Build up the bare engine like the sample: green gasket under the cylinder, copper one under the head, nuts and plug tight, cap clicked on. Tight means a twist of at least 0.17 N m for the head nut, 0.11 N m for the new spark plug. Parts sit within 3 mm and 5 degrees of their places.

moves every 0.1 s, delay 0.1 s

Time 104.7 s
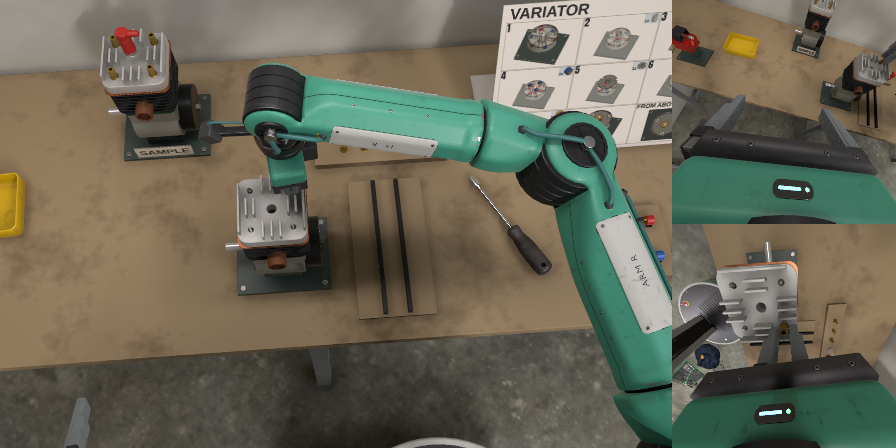C568 R477714352501600499481501598017e568675341 L407685266485564575598500519110e399721167

R502499500500439500500
R501499499500439500500
R501499499500439501500
R501499500499439501500
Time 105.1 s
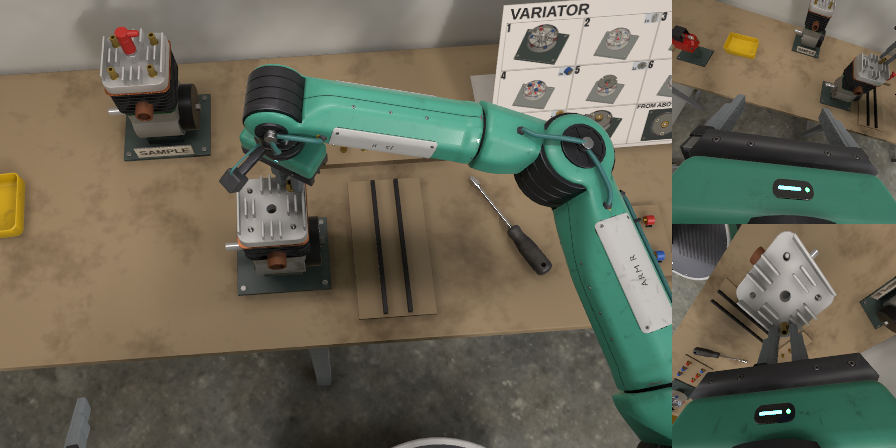C568 R477714352502600500408502539017e567676341 L407685266485564575598500519110e399721167

R502499501499439500500e498500499
R502499500500439500500
R501499499500439501500
R501499499500443501483
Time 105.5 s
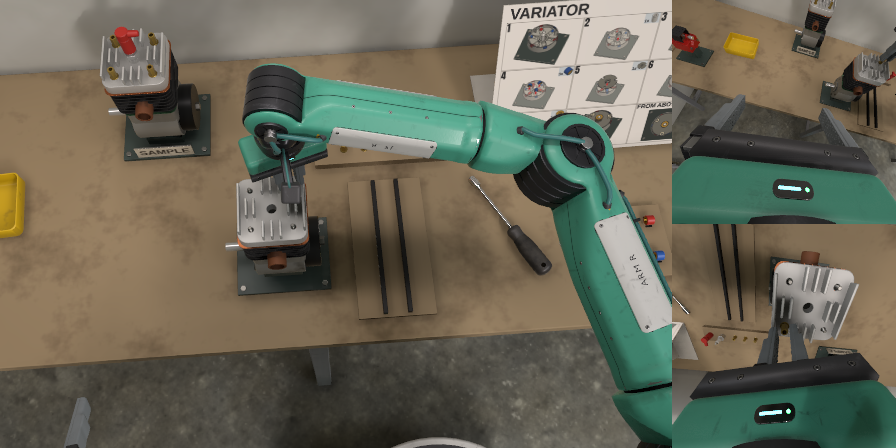C568 R477714352501600500411501455017e568676341 L407685266485564575598500519110e399721167

R502499500500463500500
R502499500500490500500
R502499500500522500500
R502500500500546500500
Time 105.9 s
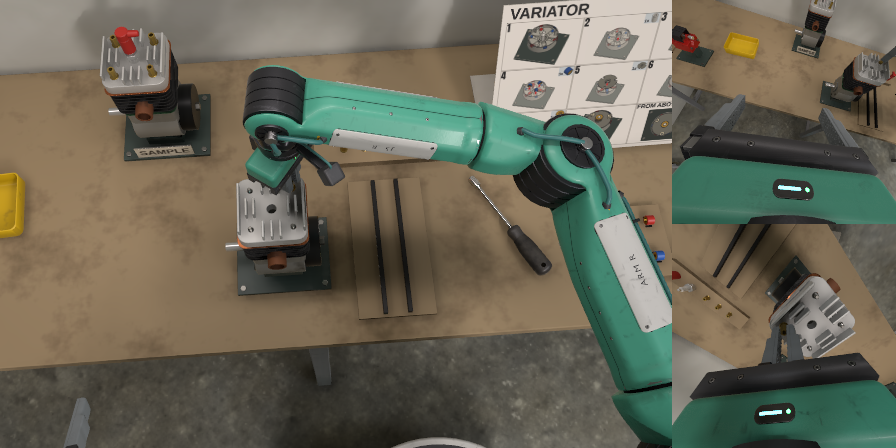C568 R477714352501600500446501416009e568677341 L407685266485564575598500519110e399721167

R502499500500558499500
R502499500500560499500
R502499500501561499500
R502499500501561499500
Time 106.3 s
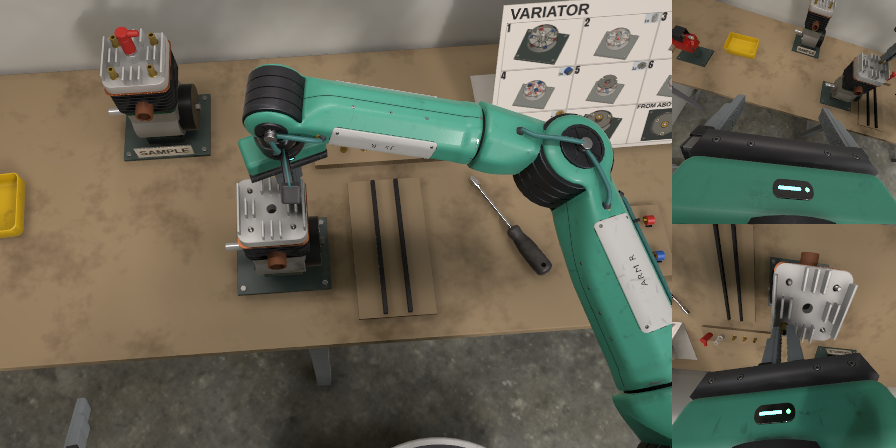C568 R477714352501600499403501475009e567676341 L407685266485564575598500519110e399721167

R502499500501561499500
R502499500501560500500
R502499500500561500500e500495499
R502499500500561500500
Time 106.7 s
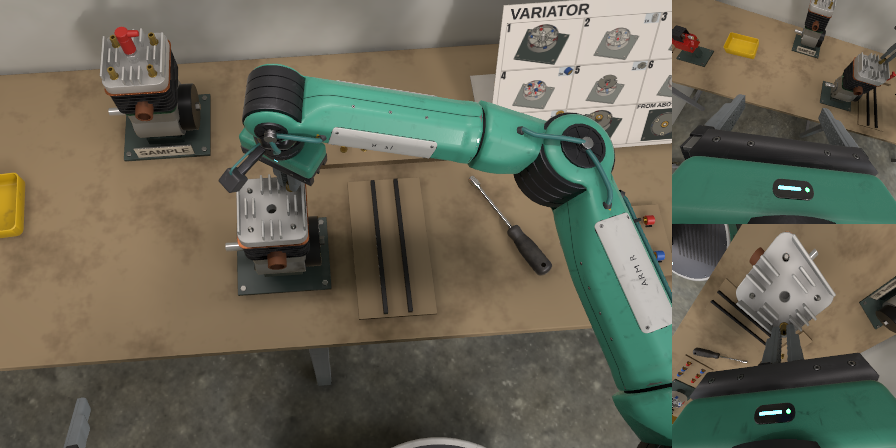C568 R477714352501600499418501558009e568676341 L407685266485564575598500519110e399721167

R502499500500561499500
R502499500500561499500
R501499500501561499500
R501499500501561499500
